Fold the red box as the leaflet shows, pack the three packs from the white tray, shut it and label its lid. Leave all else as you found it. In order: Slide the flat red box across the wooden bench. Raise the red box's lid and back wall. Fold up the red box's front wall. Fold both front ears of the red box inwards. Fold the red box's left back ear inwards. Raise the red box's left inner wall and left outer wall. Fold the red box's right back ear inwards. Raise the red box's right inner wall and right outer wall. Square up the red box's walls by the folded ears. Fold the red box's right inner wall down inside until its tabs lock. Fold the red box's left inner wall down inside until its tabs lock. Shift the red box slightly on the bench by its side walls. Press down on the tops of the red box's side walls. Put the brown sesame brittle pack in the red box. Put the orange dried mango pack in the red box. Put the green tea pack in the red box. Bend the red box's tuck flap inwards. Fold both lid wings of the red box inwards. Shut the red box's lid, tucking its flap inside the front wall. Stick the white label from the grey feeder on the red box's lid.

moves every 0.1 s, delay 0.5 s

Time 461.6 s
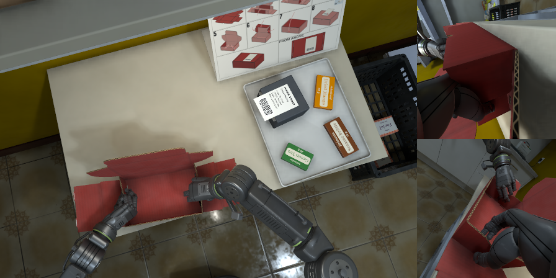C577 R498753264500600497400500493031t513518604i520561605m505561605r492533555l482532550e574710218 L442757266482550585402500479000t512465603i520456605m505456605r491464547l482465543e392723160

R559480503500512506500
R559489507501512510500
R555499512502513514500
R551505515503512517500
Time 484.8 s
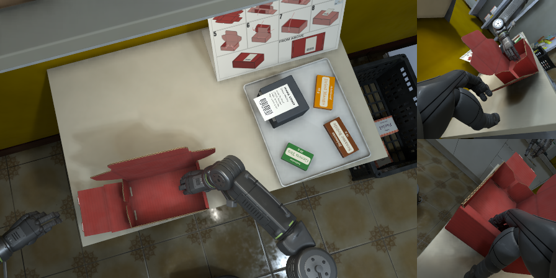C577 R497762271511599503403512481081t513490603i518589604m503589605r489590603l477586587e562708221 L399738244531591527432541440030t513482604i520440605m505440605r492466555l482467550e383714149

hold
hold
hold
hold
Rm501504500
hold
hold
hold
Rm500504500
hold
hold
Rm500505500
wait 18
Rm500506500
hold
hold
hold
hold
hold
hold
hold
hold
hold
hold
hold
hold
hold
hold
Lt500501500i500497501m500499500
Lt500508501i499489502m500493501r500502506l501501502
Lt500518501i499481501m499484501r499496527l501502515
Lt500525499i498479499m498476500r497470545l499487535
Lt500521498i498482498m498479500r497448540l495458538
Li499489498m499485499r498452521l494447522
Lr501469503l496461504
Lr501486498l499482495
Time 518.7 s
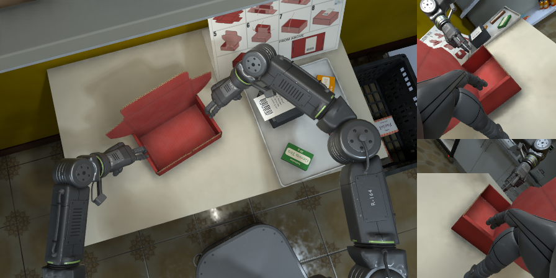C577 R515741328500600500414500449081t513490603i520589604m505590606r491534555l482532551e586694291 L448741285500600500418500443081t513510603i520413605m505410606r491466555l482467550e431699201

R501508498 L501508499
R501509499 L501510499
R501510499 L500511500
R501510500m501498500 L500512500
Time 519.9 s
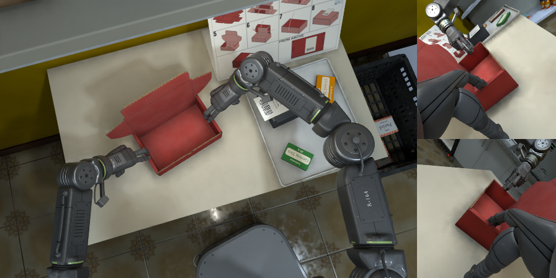C577 R514749328499600500414499448081t513490603i520593603m506593604r491534555l482532551e585699291 L448747285502600502418503443081t513510603i520411604m505408604r491466555l482467550e432703200

R503497502i500492502m499493501 L501504500i500501500m500506503
R503494502m499492501 L501501500m501507503
R503493501i499493502 L501499499i500502501
R503493500i499491503 Lm500508502
Ri499490503 Lm500509502
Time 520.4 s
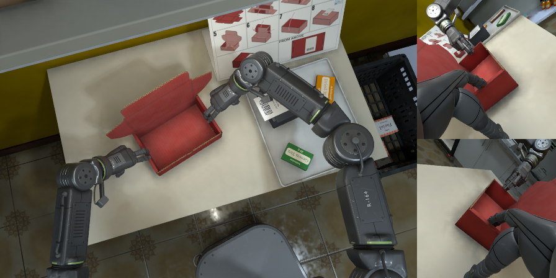C577 R514749328499600500414499448081t513490603i520592603m506592605r491534555l482532551e584699291 L448747285503600503418504443081t513510603i520410604m505408604r491466555l482467550e431703200

Lm500510501
Ri500490502m500496501
Rm500497501 Li499502501m500512501
Ri500490502
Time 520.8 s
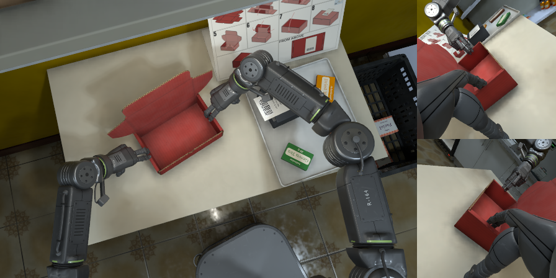C577 R514748328500600500414500449081t513490603i520588604m505589605r491534555l482532551e585698291 L449746286501600501418502443081t513510603i520410604m506407606r491466555l482467550e432702200

Ri499490502m500498500 Li499503501m499513501
Rm500499500 Li500502501
Lm499514501
hold
Rm500500499 Lm500515502
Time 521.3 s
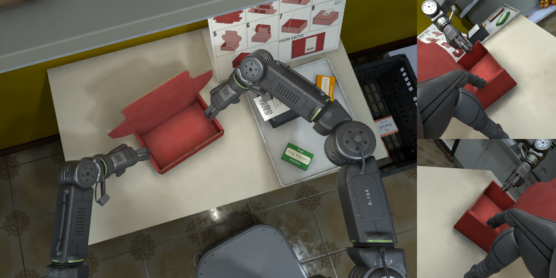C577 R514747328500600500414500449081t513490603i520586605m505587606r491534555l482532551e585698291 L449746286501600501418501443081t513510603i520410604m506407605r491466555l482467550e432702200

hold
Rm500501499 Lm500516502
Lm500517502
hold
Rm500501500 Li501500500m500518502
hold
Ri500489502
Lm499519502
hold
hold
Li500499499m499520501
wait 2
Li501497499m500521501
hold
Li501496498
Lm500521501
Lm499522501
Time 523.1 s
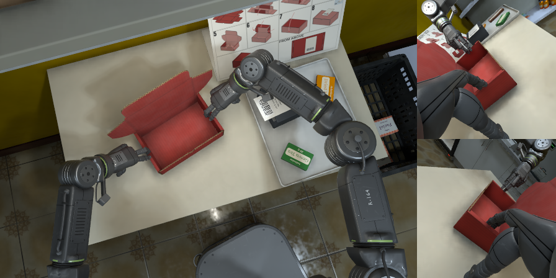C577 R514747328499600500414499449081t513490603i520586605m505589605r491534555l482532551e585698291 L449746286501600501418501443081t513510603i520413605m505409605r491466555l482467550e432702201

hold
hold
Lm500523501
L497502498i501496498
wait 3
Li500495498m499524501
Li500495497
Li500495497
L497502497499499501500m499524500
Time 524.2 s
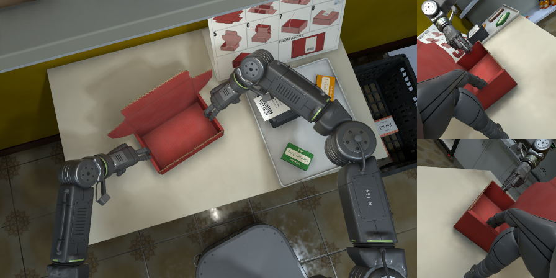C577 R514747328499600500414499449081t513490603i520586605m505589605r491534555l482532551e585698291 L449746286501600501418501443081t513510603i520412605m506409605r491466555l482467550e432702201

Li500499500
Li500501500
hold
hold
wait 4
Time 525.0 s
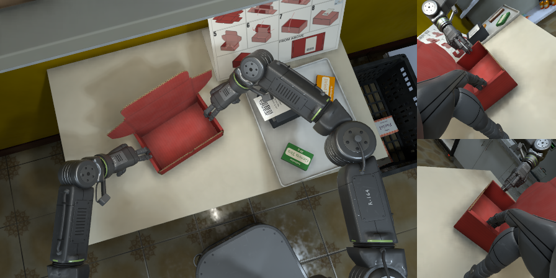C577 R514747328499600500414499449081t513490603i520587604m505590605r491534555l482532551e585698291 L449746286501600501418501443081t513510603i520410604m505410605r491466555l482467550e432702201

hold
hold
hold
Lm499524501
hold
Ri499488503
L497502498
hold
hold
Rm500499501
hold
hold
Lm500522500
hold
Ri500488503
Rm501499500 Lm499522500
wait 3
Rm500498500
Lm499521500
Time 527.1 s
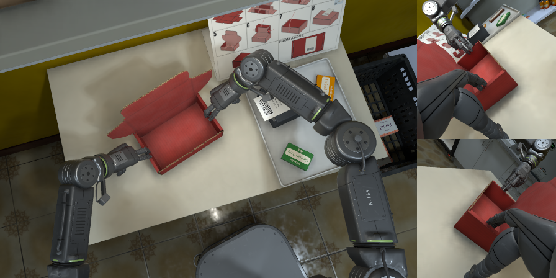C577 R514747328499600500414499449081t513490603i520588605m505590605r491534555l482532551e585698291 L449746286501600501418501443081t513510603i520411604m505411605r491466555l482467550e432702201

hold
hold
Rm499499500
hold
hold
Rm500498500
hold
Lm499520500
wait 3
R502495500 L499502498
R502491500500500499500 L501502498499498501500
R503487502502499496500 L502502499
R504486504504499493500e490483500 L502503499m499518501
R505489505506499491500i499487503m500498501e488481499
R506492505506499490500e489483498 Lm499516501
R506498504e492490498
R506502503503500495500i499487503 Lm500516502
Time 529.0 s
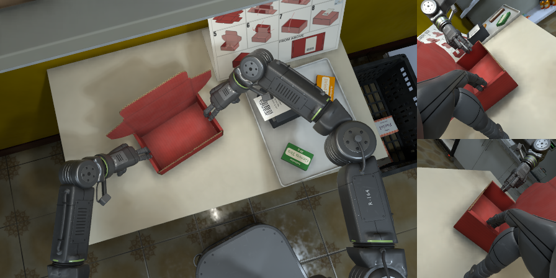C577 R514745328501600500414501448081t513490603i520588605m505590605r491534555l482532551e585697291 L450746286501600501418502442081t513510603i520411604m505413605r491466555l482467550e432702200

R505503502
R504501501501500499500
Rm500496500
hold
